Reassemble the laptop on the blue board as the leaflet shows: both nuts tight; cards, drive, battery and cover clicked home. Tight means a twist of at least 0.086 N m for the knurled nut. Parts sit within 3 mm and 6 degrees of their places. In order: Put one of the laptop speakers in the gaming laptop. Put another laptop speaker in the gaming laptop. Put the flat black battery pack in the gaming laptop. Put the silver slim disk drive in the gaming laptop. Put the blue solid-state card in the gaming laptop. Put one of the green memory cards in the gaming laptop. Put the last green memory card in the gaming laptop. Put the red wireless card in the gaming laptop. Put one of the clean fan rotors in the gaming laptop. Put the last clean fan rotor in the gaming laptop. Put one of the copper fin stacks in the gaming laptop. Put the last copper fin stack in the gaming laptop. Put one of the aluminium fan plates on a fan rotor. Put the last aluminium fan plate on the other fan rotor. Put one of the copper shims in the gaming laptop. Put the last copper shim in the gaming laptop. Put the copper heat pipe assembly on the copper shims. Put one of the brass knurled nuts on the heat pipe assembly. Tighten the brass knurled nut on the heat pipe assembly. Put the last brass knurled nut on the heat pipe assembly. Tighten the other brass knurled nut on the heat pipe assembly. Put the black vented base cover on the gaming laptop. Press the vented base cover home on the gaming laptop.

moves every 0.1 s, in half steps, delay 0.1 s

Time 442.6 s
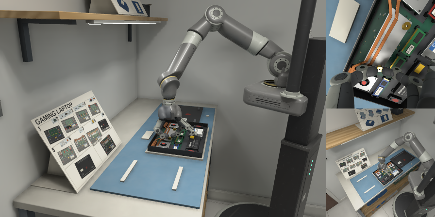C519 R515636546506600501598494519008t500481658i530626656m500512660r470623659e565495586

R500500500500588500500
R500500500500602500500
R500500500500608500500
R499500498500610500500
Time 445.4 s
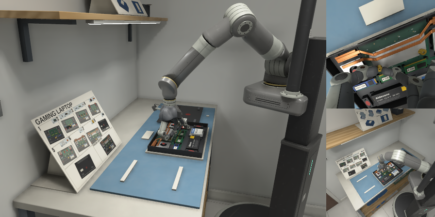C519 R515636546506600504577493564008t500482658i530626655m500512660r470623659e577500513

R502500499500608500500
R502500499500608500500
R502500499500608500500
R502500499500606500500
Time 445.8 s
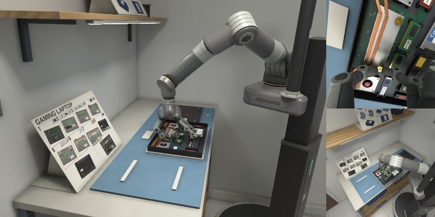C519 R515636546507600499599493485007t500482658i530626655m500512660r470623659e578507507

R502500499502590499500
R502500499502568499500
R502500499500538500500
hold
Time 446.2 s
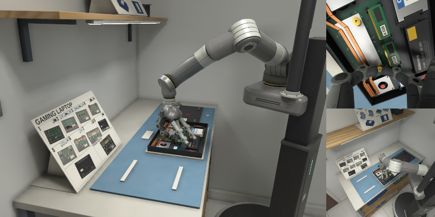C519 R515636545505600496571494430007t500481658i530626655m500512660r470623659e580512502

hold
R502500499500496500500t500503499m500496498r500503497
R502500499500494500500t500501499m500499499r500501499
R502500499500494500500t500499500m500501500r500501500
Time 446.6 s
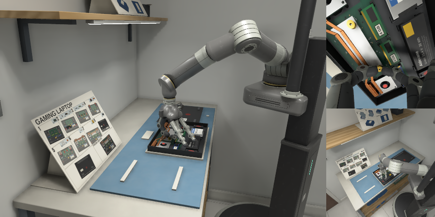C519 R515636545505600496571494430007t500481658i530626655m500512660r470622659e580511503

R500500500500490500500t500498500m500503500
R501500502500466500500t500496500m500504500r500501499e499494504
R501500502500438500500t500495500m500505500r500500501
R501500502500414500500t500498500i500499501m500505500r500501499
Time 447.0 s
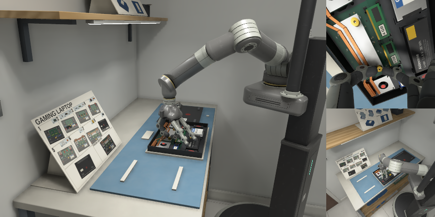C519 R515636545506600497583494445013t500479658i530626655m500515660r470623659e579510504

R501498502500398500500r500501499
R501498502500392500500t500501500
R498500501500392500500i500499501r500504496
R498500501500392500500t500501500
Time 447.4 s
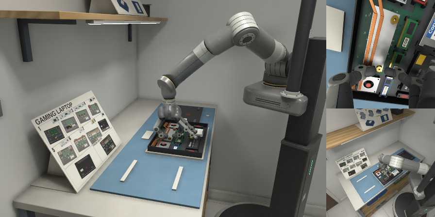C519 R515636546506600501598494520018t500478658i530626656m500519660r470621660e578502511

R499500502500392500500
R501500502502392499500r500505496
R500498500502392499500
R500498500500392500500
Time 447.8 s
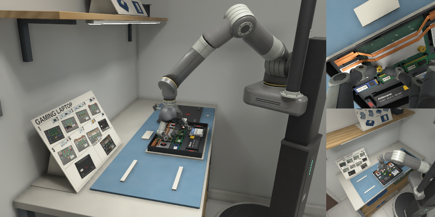C519 R515636546503600507550493586018t500478658i530625657m500519660r470623659e577495519

R498500501500392500500r500501499
R498500501500392500500
R500500500500392500500
R500500500499392498500
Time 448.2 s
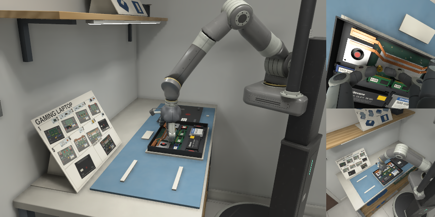C519 R514636546497600507469492595017t500478658i530625657m500519660r470625656e575488530

R500498500499392498500
R500498500500394500500
R501500498500394500500
R499500498500392500500
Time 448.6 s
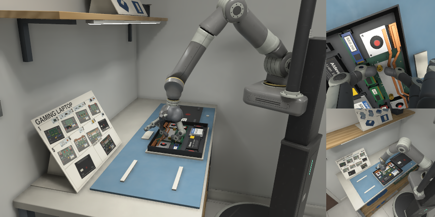C519 R514636546493600503409492540017t500478658i530625657m500519660r470625657e573484544

R500500500500392500500
R502500499499392498500
R502500499499392498500e489502563
R500500500499394498500
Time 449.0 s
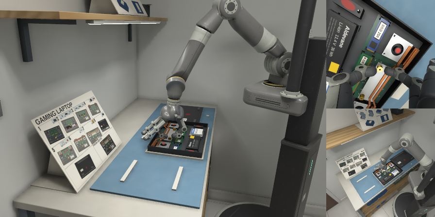C519 R514636545493600498409493458017t500478658i530625657m500519660r470625657e571484558

R502500499499392498500
R502500501500392500500
R502500501498392501500
R502500499499392498500
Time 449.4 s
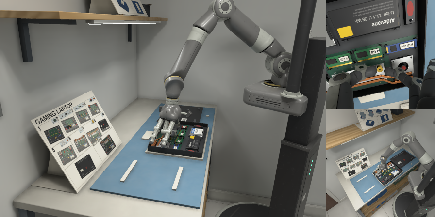C519 R515636545497600494471494405017t500478658i530625657m500519660r470625657e568486572

R501500502500392500500
R501500502500392500500
R501500502500392500500
R502502501499392498500e490520524
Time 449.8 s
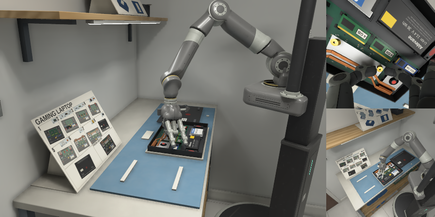C519 R515636545504600495560494420017t500478658i530625657m500519660r470625657e567491582

R501500502500392500500
R500500500500392500500
R501500502502396499500
R501500502502412499500
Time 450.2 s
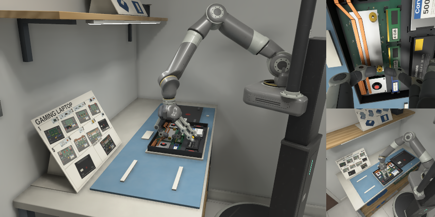C519 R515636546507600499598493481017t500478658i530625657m500519660r470625657e565495586

R500500500500432500500
R500500500500462500500
hold
hold
